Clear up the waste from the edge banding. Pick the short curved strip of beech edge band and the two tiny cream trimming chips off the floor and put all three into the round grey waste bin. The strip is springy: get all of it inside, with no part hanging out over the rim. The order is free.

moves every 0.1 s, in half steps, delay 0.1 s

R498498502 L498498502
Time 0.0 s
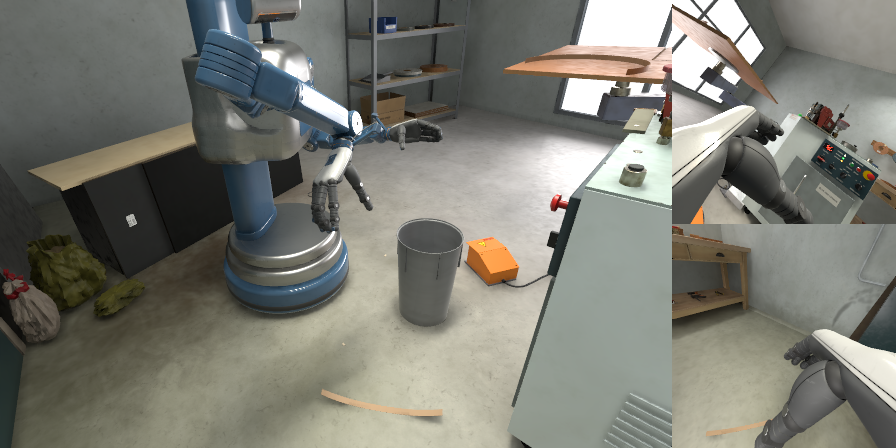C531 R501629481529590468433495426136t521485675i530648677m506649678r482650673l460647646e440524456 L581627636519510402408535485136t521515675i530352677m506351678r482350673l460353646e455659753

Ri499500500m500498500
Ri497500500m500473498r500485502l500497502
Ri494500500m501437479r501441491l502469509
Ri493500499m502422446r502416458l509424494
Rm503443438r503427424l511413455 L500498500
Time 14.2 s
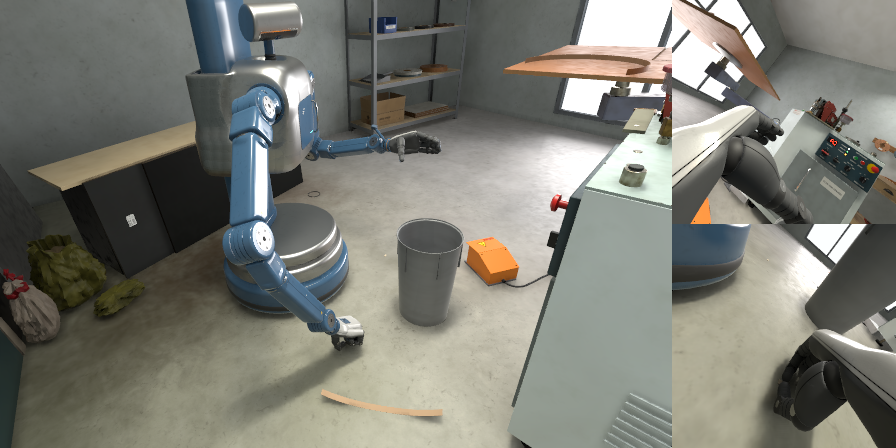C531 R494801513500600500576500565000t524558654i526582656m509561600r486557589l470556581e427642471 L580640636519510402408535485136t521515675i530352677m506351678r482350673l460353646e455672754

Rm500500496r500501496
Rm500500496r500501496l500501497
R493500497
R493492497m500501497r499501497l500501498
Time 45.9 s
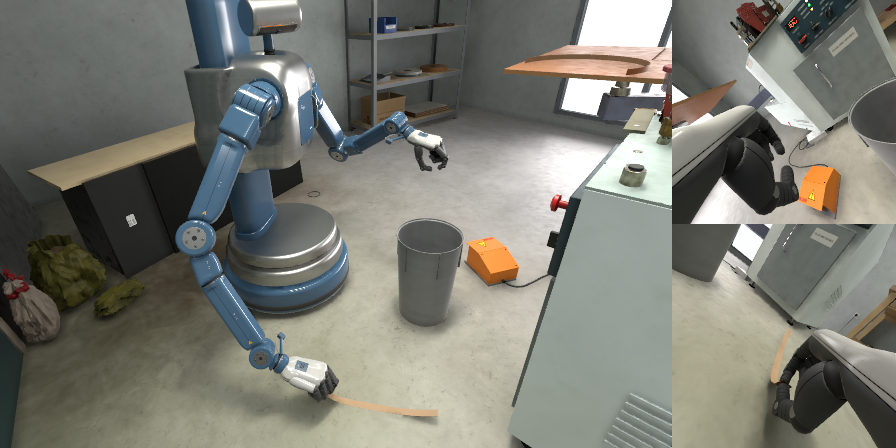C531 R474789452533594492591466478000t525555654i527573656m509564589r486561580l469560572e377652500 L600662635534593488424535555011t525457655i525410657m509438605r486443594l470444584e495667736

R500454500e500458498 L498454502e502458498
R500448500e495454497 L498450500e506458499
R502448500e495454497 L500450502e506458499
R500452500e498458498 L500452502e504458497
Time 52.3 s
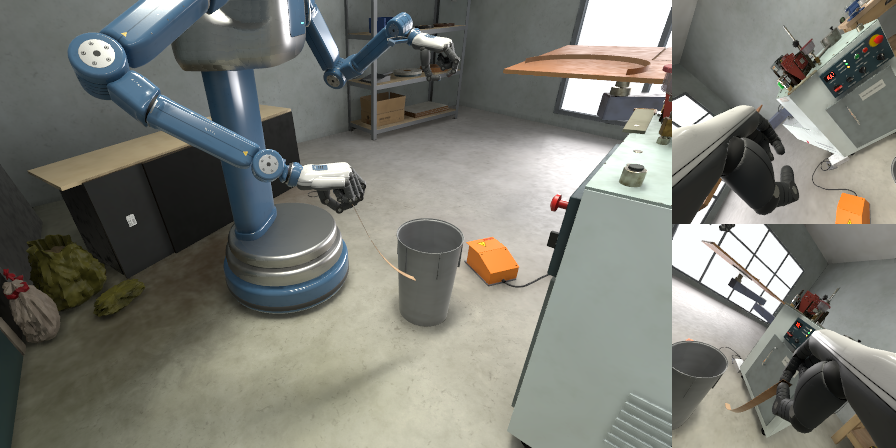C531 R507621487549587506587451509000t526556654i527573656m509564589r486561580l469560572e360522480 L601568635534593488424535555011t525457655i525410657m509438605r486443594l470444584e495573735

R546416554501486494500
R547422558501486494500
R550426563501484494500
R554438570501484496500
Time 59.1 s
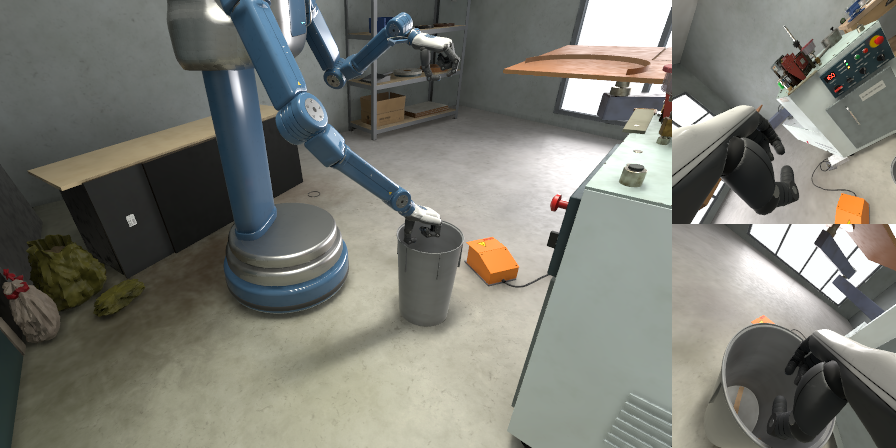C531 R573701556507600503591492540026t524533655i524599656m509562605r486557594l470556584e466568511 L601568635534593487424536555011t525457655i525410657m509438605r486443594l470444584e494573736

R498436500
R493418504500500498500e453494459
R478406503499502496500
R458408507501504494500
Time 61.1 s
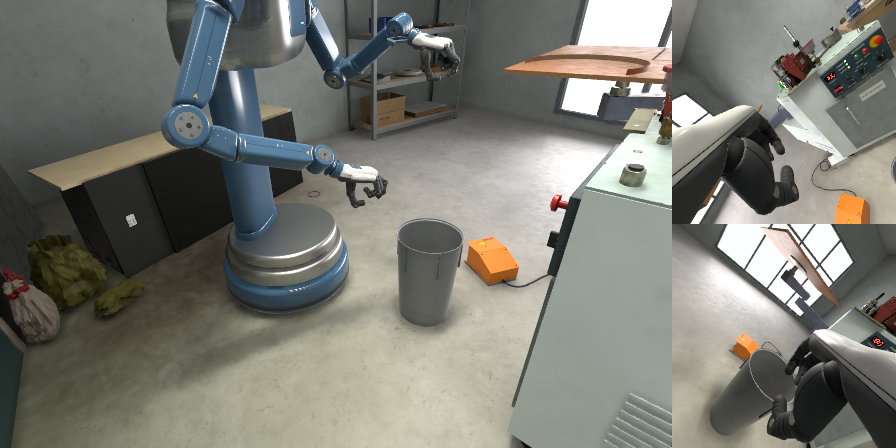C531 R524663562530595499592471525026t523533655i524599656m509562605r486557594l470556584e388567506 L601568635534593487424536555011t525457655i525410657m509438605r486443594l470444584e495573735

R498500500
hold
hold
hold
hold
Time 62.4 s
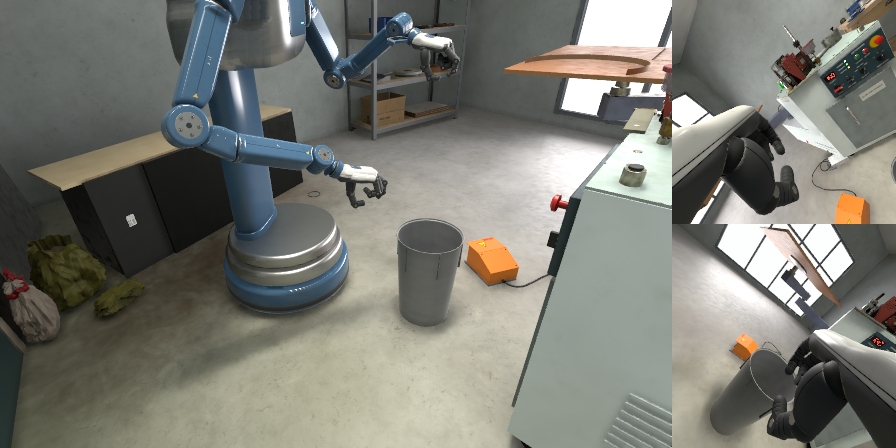C531 R524663562530595499592471525026t523533655i524599656m509562605r486557594l470556584e388567506 L601568635534593487424535555011t525457655i525410657m509438605r486443594l470444584e495573735

done
